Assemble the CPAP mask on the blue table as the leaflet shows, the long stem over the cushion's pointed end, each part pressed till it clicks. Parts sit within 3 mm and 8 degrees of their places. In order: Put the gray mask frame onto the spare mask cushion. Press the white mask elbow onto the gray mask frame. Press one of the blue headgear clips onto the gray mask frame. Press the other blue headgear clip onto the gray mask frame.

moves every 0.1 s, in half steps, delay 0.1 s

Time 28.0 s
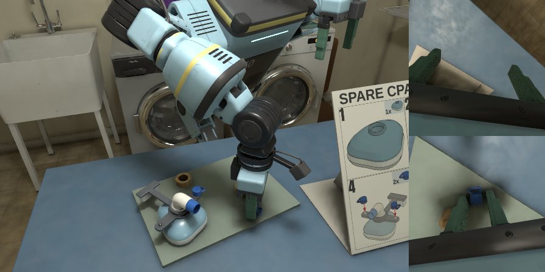C533 R520620358500600500467500406031e466528399 L580562432500600499581500559110e631521488

hold
R500498500
R500482500500508500500
R500460500500522500500
R500428500500548500500
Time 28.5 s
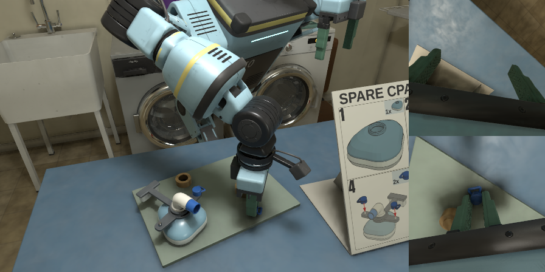C533 R520619358500600500465500406018e466528399 L580562432500600499581500559110e631521488

R496406498501572501500
R478400493501586501500
R452410487501592501500
R425440477501592501500e460480531
R404468469501592501500e454496523
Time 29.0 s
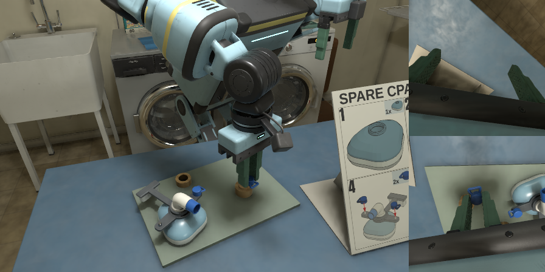C533 R515597356500600500415500447018e462516407 L580562432500600499581500559110e631521488

R395494466501592501500e458502519
R393502465500592500500e464502517
R395516466500592500500
R402526467501588501500
R422536474501572501500
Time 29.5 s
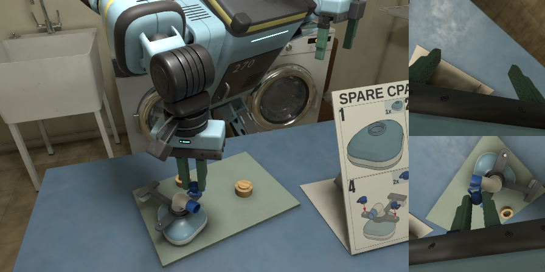C533 R488594347501600500405501530018e451517412 L580562432500600499581500559110e631521488

R448536482499552501500
R475524493499528501500
hold
R500500500
hold
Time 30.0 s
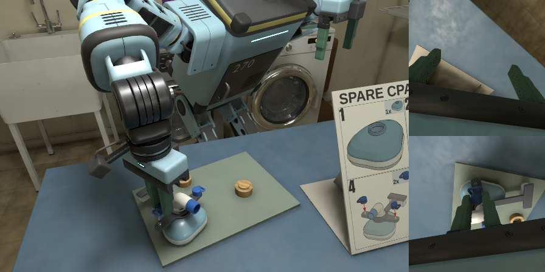C533 R476600344500600500425500566018e449519411 L580562432500600499581500559110e631521488

R499502499
R492514494
R486528488500502500500
R491530490
R497524494
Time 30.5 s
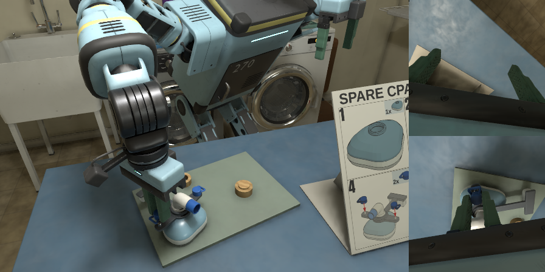C533 R474604342500600500425500566018e449521410 L580562432500600499581500559110e631521488

R500516500
R501512501
R500508500
hold
hold
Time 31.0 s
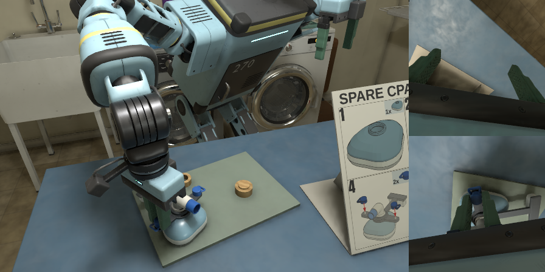C533 R474608342500600500425500566018e450523409 L580562432500600499581500559110e631521488

hold
R500506500
R501514501
R503518503
R503522506
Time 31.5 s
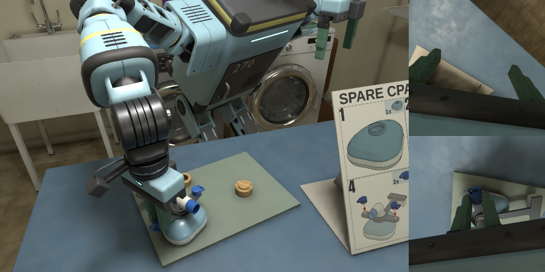C533 R474608342500600499425501566018e450523409 L580561432500600499581500559110e631521488

hold
R501522504504500499500
R500514503
R500506503
R500498500
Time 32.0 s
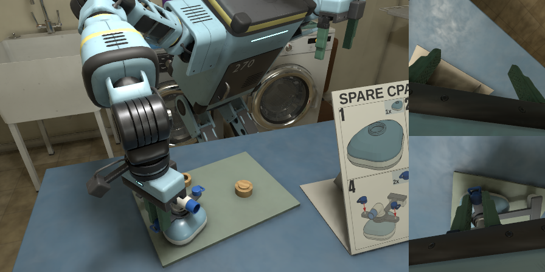C533 R474608342500600499425500566018e450523409 L580562432500600499581500559110e631521488

R500492500
hold
hold
hold
hold
R500504500
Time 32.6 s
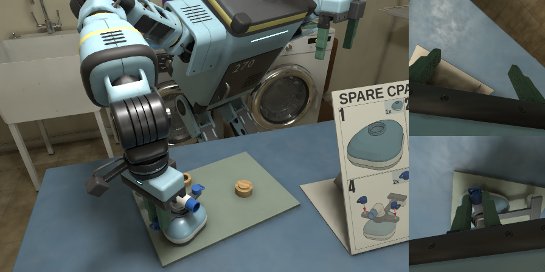C533 R474608342500600500425500566018e450523409 L580562432500600499581500559110e631521488

R500506500500500500513
R500506500
hold
hold
R500496500
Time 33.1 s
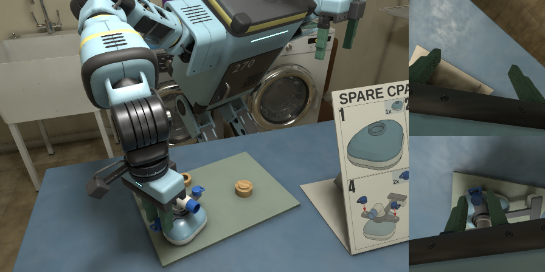C533 R474609342500600500425500566031e450523409 L580562432500600499581500559110e631521488

R500474500
R500448503
R502422509
R506408522
R512410543
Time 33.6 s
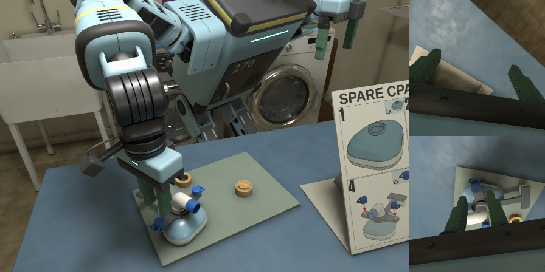C533 R474596343500600500425500566031e449519412 L580562432500600499581500559110e631521488

R517424560
R516446559
R512464546
R507484523
R504494507
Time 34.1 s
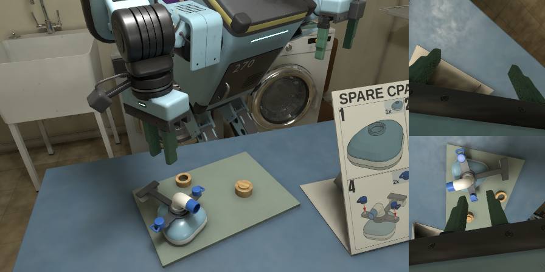C533 R478580356500600499425501566031e446508424 L580562432500600499581500559110e631521488

R500500500
hold
hold
hold
hold
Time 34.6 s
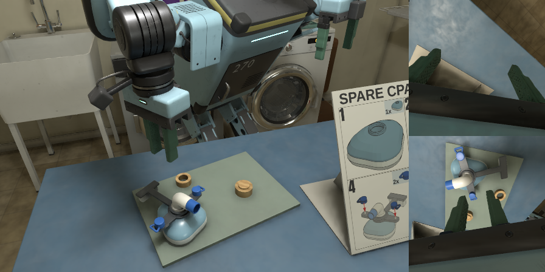C533 R478580356500600500425500566031e446508424 L580562432500600499581500559110e631521488

hold
hold
hold
hold
hold
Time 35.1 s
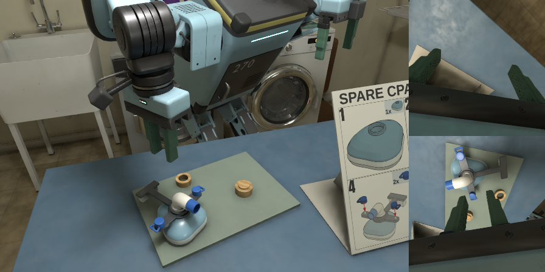C533 R478580356500600500425500566031e446508424 L580562432500600499581500559110e631521488

done
